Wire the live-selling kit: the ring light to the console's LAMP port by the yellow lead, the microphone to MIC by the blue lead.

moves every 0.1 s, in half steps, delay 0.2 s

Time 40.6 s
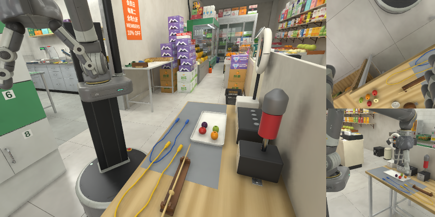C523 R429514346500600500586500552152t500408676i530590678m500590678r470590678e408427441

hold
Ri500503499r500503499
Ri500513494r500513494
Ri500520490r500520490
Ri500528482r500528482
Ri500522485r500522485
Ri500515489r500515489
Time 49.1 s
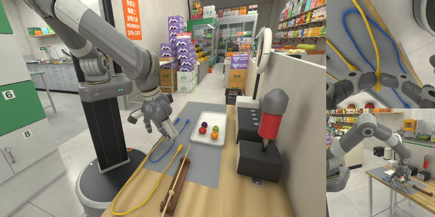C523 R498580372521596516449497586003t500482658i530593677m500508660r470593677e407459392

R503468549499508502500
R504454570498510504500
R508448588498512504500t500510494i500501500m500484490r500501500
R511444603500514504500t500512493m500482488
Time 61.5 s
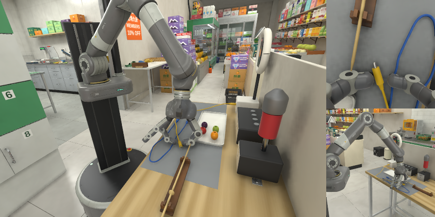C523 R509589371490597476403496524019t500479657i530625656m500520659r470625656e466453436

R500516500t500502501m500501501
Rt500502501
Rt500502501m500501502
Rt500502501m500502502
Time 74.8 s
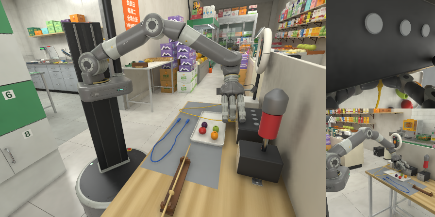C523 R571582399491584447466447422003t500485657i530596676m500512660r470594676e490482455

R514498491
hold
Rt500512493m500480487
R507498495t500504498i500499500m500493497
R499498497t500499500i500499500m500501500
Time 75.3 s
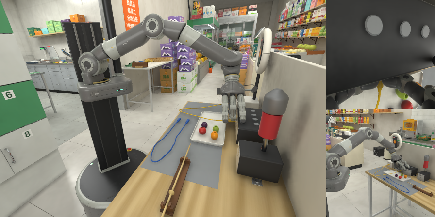C523 R571582399491584447466447422004t500485657i530596676m500512660r470594676e490482455

Rt500498500i500501500m500502500
R499500497t500496500i500501500m500503500
R494502499t500496500m500504500
R488504501t500496500
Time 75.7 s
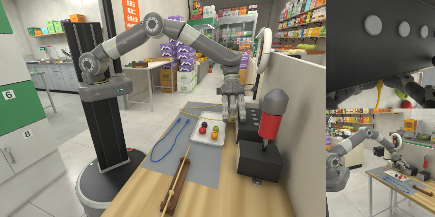C523 R571582399492584447466447422007t500483657i530597676m500514660r470594676e490481455

R487506502t500497500
R489504503
R493504501t500500499
Rt500501500i500497501
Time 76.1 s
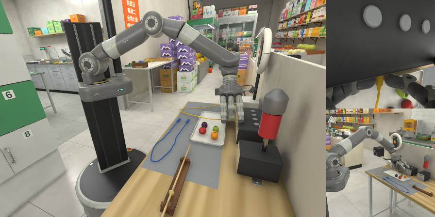C523 R569583399492584446467447422014t500479657i530598675m500517660r470594676e489479455

hold
Rt500504501i500526482m500496500r500530481
Rt500505501m500495500
Ri500523484m500495500
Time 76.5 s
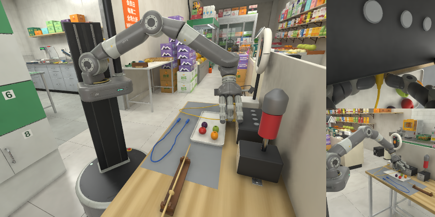C523 R568583399491584446467447422013t500481657i530602673m500516660r470600674e489479455

R500498500t500502499m500496498
Rt500507495i500497503m500486491r500498502
Rt500513491i500493506m500477484r500493506
Rt500515490m500475482
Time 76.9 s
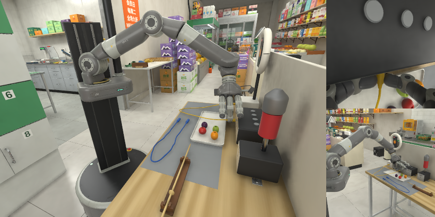C523 R568583399491584447466447422008t500483658i530624658m500514660r470624658e489479455

Rt500516490i500492506m500474483r500492507
Rt500516491i500492506m500475484r500492506
Ri500492505r500492506
Ri500492505
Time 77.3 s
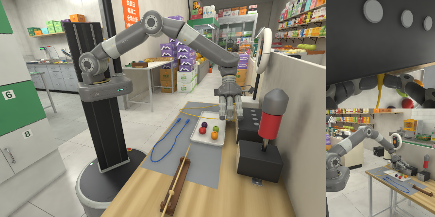C523 R568583399491584447466447422005t500484656i530614666m500512659r470614666e489479455

Ri500492505r500498501
Ri500492505
Ri500492505
R504498497i500493504r500497502
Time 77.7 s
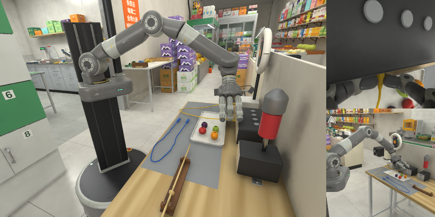C523 R568583399492584447466447422005t500484657i530604672m500513659r470608670e489479455

R509498496r500495503
R512498495
R517496493
R520496492
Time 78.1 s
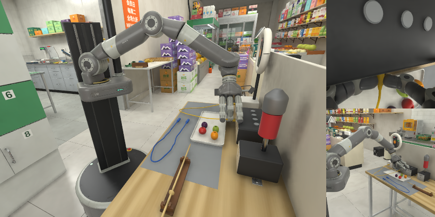C523 R569583399491584447466447422005t500484657i530600674m500513659r470604673e489480455

R515498492r500498501
R514496494
hold
hold
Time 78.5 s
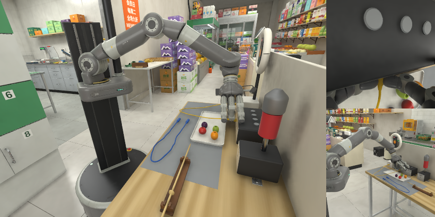C523 R570583399491584447466447422005t500484657i530599675m500513659r470602674e490481455

R507498495r500498501
R501498498
R498498499
R497500501
hold
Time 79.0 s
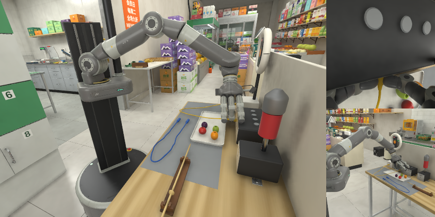C523 R570583399492584446466447422005t500484657i530599675m500513659r470600674e489480455

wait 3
R496500500
hold
hold
R500498500
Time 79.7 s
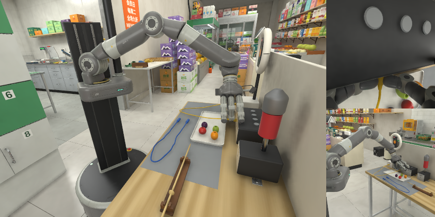C523 R569583399492584447467447422005t500484657i530599675m500513659r470600674e489480455

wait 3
Rt500509495m500483491r500499500
Rt500502499i500499500m500497499r500499500
Rt500499500i500501500m500501500r500501500
Rt500498500i500501500m500502500r500501500
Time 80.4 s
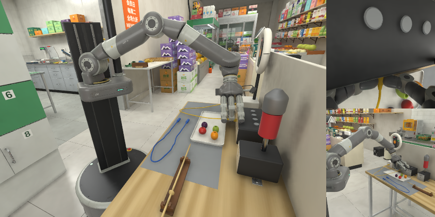C523 R570583399491584447466447422007t500483657i530598675m500513660r470599675e489480455

Rt500497499m500503499
R498500499t500497499i500499500
hold
hold
R495496504
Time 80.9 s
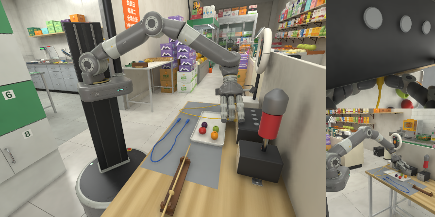C523 R569583399492584447466447422013t500480657i530599675m500517659r470600675e489480455

R484486517
R474466524500496500500i500507496m500501500r500507496
R467438528502490501500t500500501i500516490r500513492
R463416523504480502500i500516490r500517488
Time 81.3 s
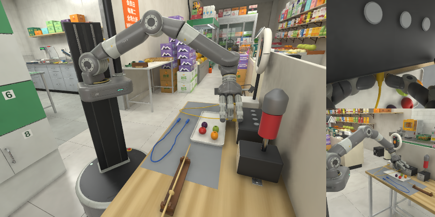C523 R567581401492584447467447422014t500480656i530599675m500517659r470600675e487474457

R462402516505466503500i500516489r500515489
R463408510507450504500t500497501i500512491m500504501r500511492
R463434505511434506500i500509493r500508493
R463460505511426508500r500505496
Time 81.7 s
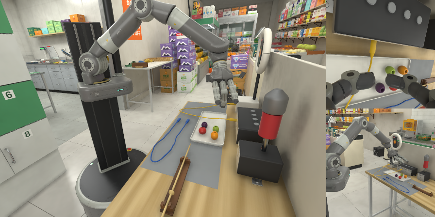C523 R560562406502586448485449415015t500479657i530617663m500518659r470618663e471452458

R465476506511424510500t500498500i500502498r500504497
R467484507508424511500i500501499
R469490506506428510500r500503497
R470494505506432510500i500503497r500501499
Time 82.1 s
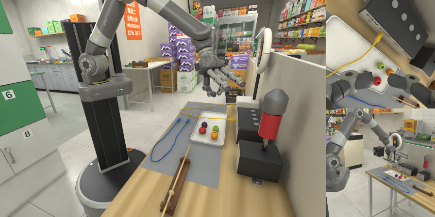C523 R552554408523589461537455418021t500477658i530623658m500521660r470623659e452439450

R473496504505434512500
R476496503503434511500
R475498505502432513500
R473500504501430512500e465504443
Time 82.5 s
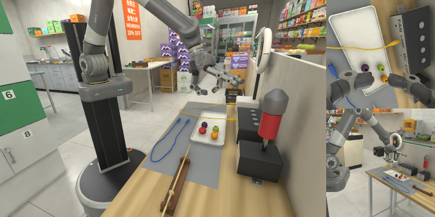C523 R546552410531592478576462448022t500476658i530623659m500521660r470625657e442435441

R472504506499428511500
R470504505496424512500
R470502505494422511500
R470504505493420510500
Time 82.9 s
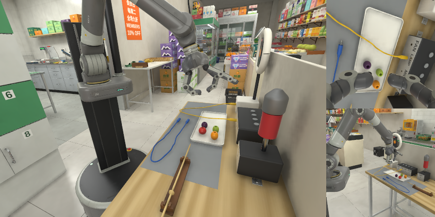C523 R540553412531595493595469497022t500476658i530623659m500521660r470625657e434436431

R469506506491420509500
R469506506490420506500
R469506506491422504500
R469508506489422503500
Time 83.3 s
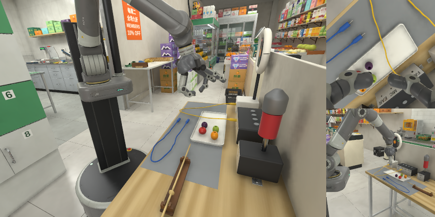C523 R533553413526597503580477555022t500476658i530623659m500521660r470625657e429438423

R469510508488420501500
R467512507488420498500e472516463
R465514506488420496500
R465520506489420494500
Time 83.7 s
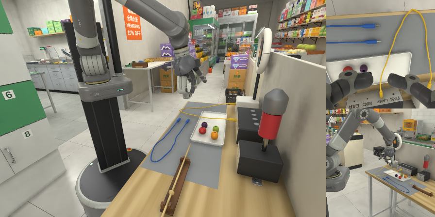C523 R526555415521597508533485593022t500476658i530623659m500521660r470625657e424441416

R466532509492422494500
R464550508493424492500
R464566508496436491500
R469580506497456494500
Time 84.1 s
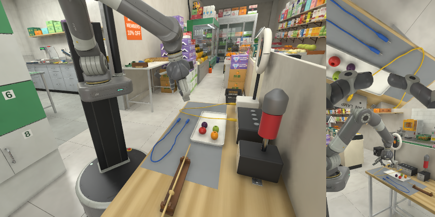C523 R517563417519597514465494594022t500476658i530623659m500521660r470625657e418446406

R479578505499476497500
R489558503501490498500
R495534502
R498514499498500499500
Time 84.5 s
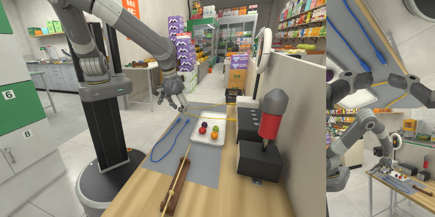C523 R512577418519597517445496583022t500476658i530623659m500521660r470625657e419454398

hold
hold
hold
hold
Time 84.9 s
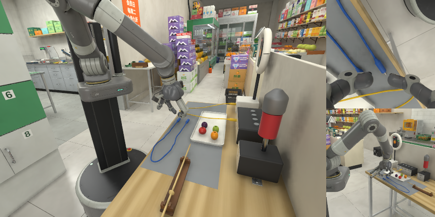C523 R512580418520597517445497583022t500476658i530623659m500521660r470625657e419455398

hold
R502498501
R503498499
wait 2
R499516502
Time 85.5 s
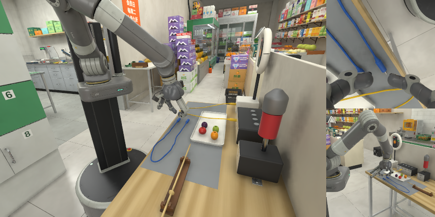C523 R512580418520597517445497583022t500476658i530623659m500521660r470625657e420455398

R501534503502500501500
R501542503
R500540500
R497528501
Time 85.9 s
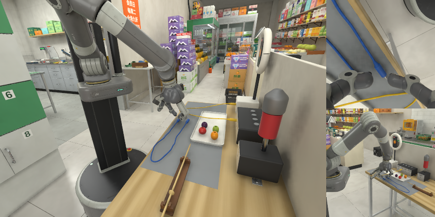C523 R512586419519597518445496583022t500476658i530623659m500521660r470625657e423458396

R500518500t500504500i500502498m500496500
R500510500t500504501m500495500
R497512501
R496514503t500503501m500496500
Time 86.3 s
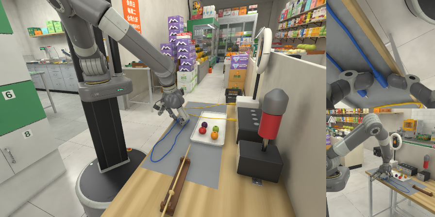C523 R513590418520597517445497583015t500479656i530622660m500518659r470625657e425459395

R496514503m500496501
R496514503m500496501
Rt500497502m500496501
Rt500501501m500497499r500499501
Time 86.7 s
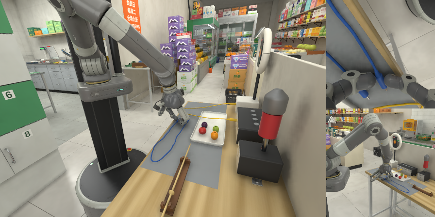C523 R513590418520597516444497583010t500481656i530621660m500514659r470625657e425459395

Rt500508497i500499500m500487493r500494505
Rt500514494i500496503m500479487r500493506
Rt500516493i500493506m500477485r500492506
Ri500494504r500492506
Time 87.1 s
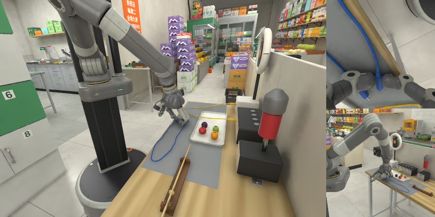C523 R513590418520597516444497583006t500482654i530617663m500511657r470620661e425459395

Ri500496503r500492506
Rt500515494i500496503m500477485r500492505
Ri500494504r500492505
Ri500497502m500476485r500492505
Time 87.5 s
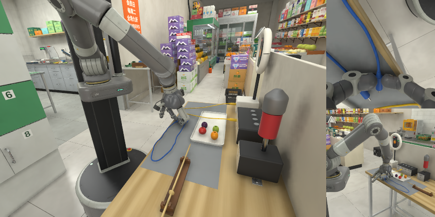C523 R513590418520597516444497583005t500483655i530611669m500511658r470610668e425459395

Rt500515493r500492505
Ri500499500r500492505
Rr500493504
Ri500497501
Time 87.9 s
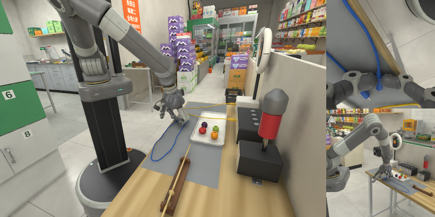C523 R513590418520597517444497583005t500483655i530606671m500511658r470600674e425459395

R495510504i500495503
R496494503t500516493i500494503
R499470502502502501500i500494503r500499500
R506434492499508502500t500515493
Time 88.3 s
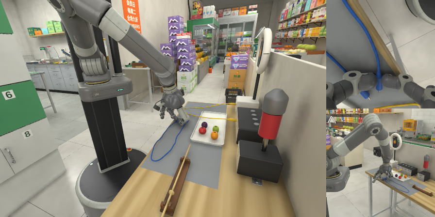C523 R512589418519597517445496583004t500484656i530601674m500511660r470597676e424459395

R514408482498516504500t500511494i500495502m500480487r500497501
R520390474499522506500t500509495i500495502m500482489r500496501
R527380467500526509500t500511494m500480487r500497501
R530376464500528509500t500513493m500478485r500499500
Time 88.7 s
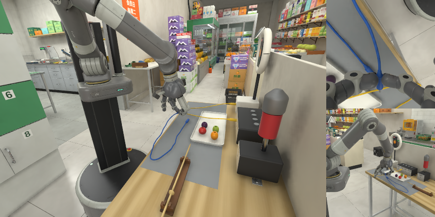C523 R515571415519597514454496589004t500484657i530596676m500511660r470595676e419450402

R532376460500530509500t500514491m500475482
R537386447504534509500t500515491m500474482
R544404430507540508500r500501500
R549452406512542507500
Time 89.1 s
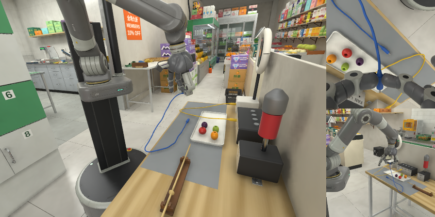C523 R522545406515598511476493597004t500484657i530594677m500511660r470593676e419443410

R550502393517540502500
R545546388516536499500e540576433
R536572393515532497500
R525586400514532496500
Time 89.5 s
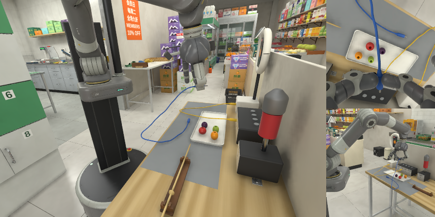C523 R533544381517597518509480598004t500484657i530594677m500511660r470594676e428454401

R516592402512532495500
R508596407510530494500
R504600412510530494500
R504596420507528495500
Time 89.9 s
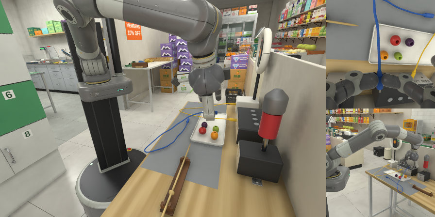C523 R537562363524594523527471592004t500484657i530594677m500511660r470594676e434473389

R507584431505522496500
R514562456502514496500
R518540475501506498500
R513520489
